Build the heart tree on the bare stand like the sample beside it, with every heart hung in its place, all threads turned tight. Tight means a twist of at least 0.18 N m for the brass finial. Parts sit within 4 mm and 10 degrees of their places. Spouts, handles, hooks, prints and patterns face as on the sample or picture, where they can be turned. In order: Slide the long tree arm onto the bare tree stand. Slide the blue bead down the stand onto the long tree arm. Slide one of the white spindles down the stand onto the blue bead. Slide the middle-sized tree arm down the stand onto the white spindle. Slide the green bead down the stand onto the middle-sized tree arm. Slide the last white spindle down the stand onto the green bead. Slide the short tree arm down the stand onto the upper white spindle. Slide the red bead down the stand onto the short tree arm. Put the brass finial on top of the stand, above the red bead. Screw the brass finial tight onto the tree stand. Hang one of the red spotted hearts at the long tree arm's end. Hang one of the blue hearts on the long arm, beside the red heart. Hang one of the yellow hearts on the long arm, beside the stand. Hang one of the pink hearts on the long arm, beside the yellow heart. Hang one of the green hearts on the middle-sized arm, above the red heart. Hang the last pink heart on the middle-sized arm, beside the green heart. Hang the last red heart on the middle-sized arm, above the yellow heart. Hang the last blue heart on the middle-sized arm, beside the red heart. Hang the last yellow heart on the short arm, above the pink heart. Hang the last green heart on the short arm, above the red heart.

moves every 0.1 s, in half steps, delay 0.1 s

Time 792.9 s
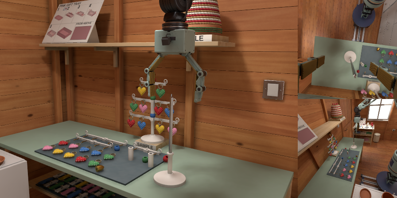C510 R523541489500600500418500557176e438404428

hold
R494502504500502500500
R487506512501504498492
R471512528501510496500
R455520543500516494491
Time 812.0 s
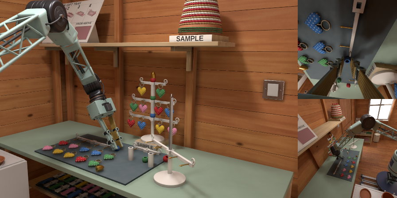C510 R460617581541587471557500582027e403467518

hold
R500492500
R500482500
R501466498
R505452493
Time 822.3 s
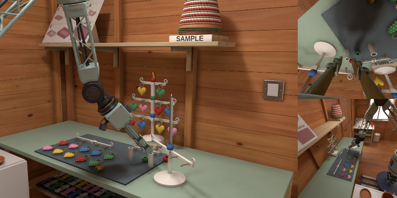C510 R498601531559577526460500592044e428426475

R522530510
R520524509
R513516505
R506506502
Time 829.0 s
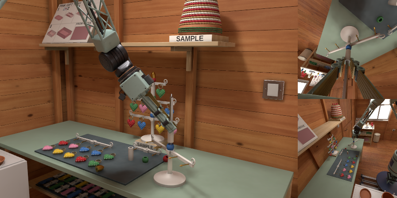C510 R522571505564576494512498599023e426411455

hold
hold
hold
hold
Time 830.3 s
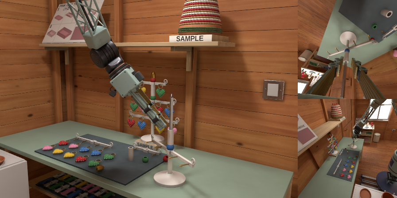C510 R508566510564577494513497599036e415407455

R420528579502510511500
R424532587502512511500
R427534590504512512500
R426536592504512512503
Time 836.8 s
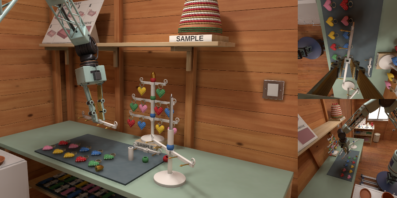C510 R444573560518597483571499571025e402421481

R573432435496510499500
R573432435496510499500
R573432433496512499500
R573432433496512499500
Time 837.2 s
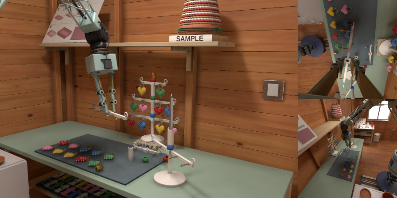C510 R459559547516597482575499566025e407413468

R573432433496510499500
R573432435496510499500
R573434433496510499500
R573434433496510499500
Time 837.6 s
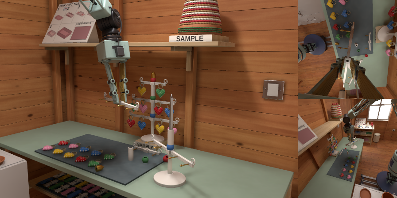C510 R474545533515597481580500560025e412407456

R573434433496510499500
R575434436496510499500
R578440439497510497500
R584452444497510497500
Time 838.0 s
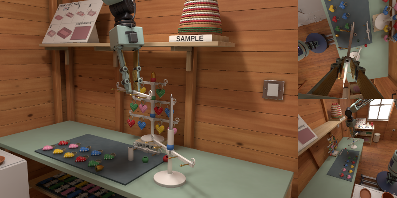C510 R488532520513597480584500554025e417403446

R594468451496510499500
R602486460496508499500
R601500469496508499500
R592504474497506497500
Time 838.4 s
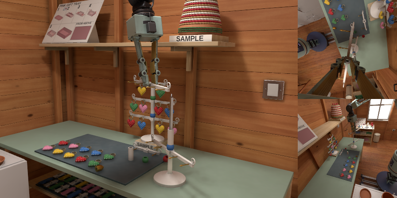C510 R507526510511597478587501549025e427406444

R575506481499504496500
R556506486
R535504491
R518500496499500496500
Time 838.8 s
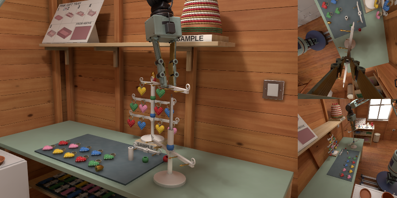C510 R522527506511597477589501546025e434409445

R506500500
hold
hold
hold
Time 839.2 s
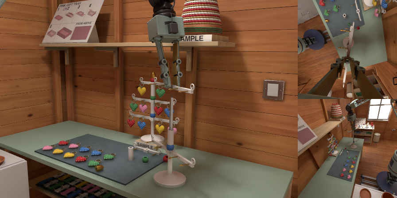C510 R523527506512597477589500546025e434409445

hold
R500506500
R500510500
R500518500
R501524498502500501500
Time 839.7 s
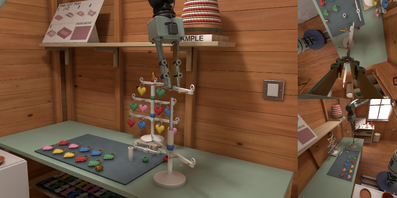C510 R523528506512597477589500546025e435410445

R501528498
R500530500
R499530502
R500536500
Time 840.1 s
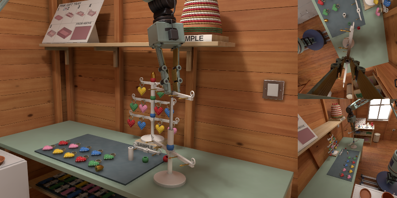C510 R523534506512597477589500546025e436411446

R500548500
R500562500
R501570503
R499574502
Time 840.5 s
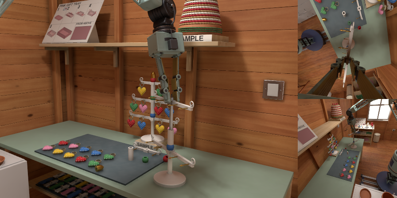C510 R523545505512597477589500546025e439414449

R499576502
R500572500
R500566500
R500552500
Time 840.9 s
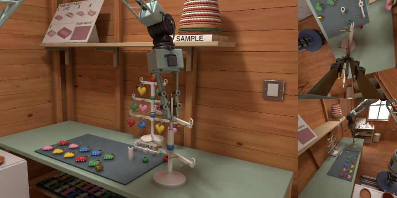C510 R523560505512597477589500546025e442418453

R499534502
R501518503500500500513
R499506502
hold
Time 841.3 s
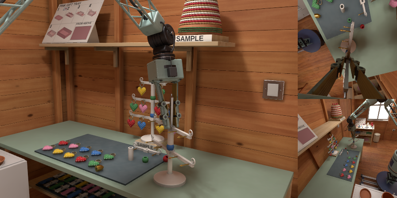C510 R523567506512597477589500546026e444420454

hold
hold
hold
hold
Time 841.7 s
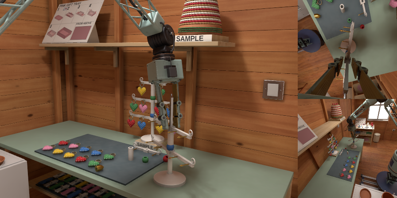C510 R523567506512597477589500546038e444420454

R500494500
R499484502
R493470512
R486456527
R475444540
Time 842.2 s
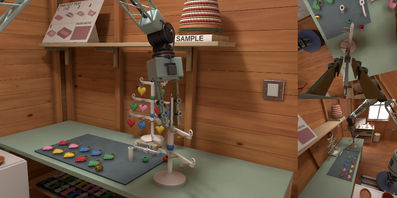C510 R522563507512597478589500546038e442418454

R463440542498498499500
R451448525499494497500
R438462501499490497503
R428482480498486499503
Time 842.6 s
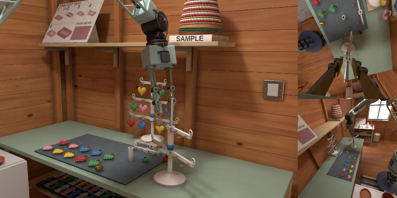C510 R514552514514596477588499548038e433413453

R427498480496484499500
R431516502494482498500
R436526534494482498500
R445536569494482498500
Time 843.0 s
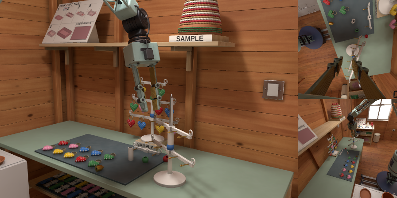C510 R499552512520595478581497559041e422408452

R451542588494482498500
R453544600496482499503
R452544602498480499500
R451542599499480497500
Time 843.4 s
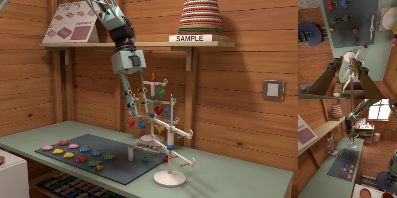C510 R489560530524594476573499569041e419416467

R454544598499480497503
R465554585499480497500
R480564565499480497500
R502578537499480496500
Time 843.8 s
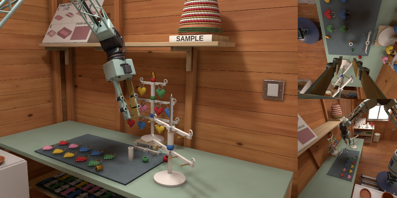C510 R480570549529593477562500578046e415426482

R521590512501480496500
R537600492501480496500
R545604482501480498503
R544600480499482497500
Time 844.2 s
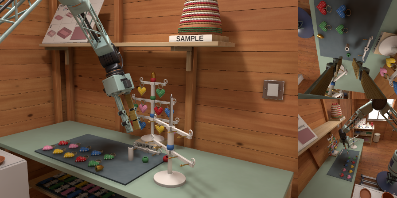C510 R485589551535591479551500586046e420435489

R542590479499486496500
R531568484501490496500
R524550487503492499500
R514528492
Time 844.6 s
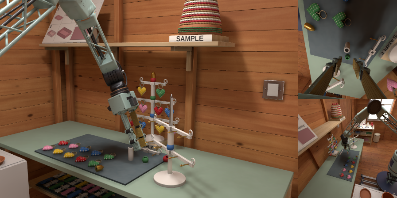C510 R492606548538591481543501590049e425442493

R508516495
R503504497
hold
hold
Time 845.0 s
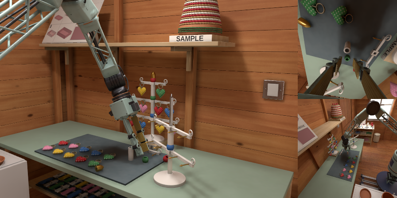C510 R493609547538591482542500591049e426443493

hold
hold
R504508499
R508518496
R515532493
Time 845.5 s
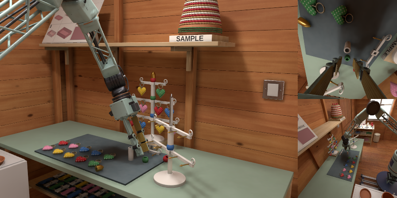C510 R494610547538591482542500591049e427444493

R516536491
R514530492
R508520496
hold
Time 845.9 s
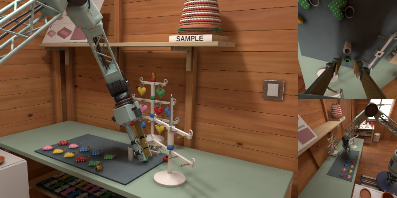C510 R497616545538591482542500591049e430448495

hold
hold
R500500500500500500466
hold
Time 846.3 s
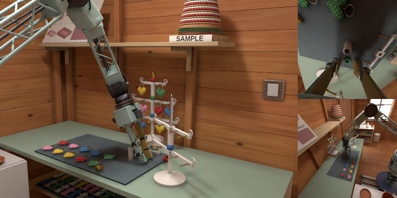C510 R497617545538591482542500591049e430448495

hold
hold
hold
hold
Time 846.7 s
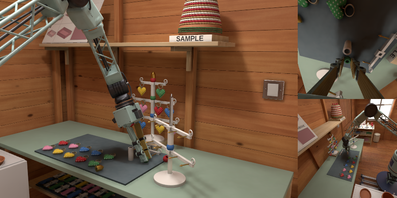C510 R497617545538591482542500591027e430448495

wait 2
R496492499
R490482498
R480462497
R475444493
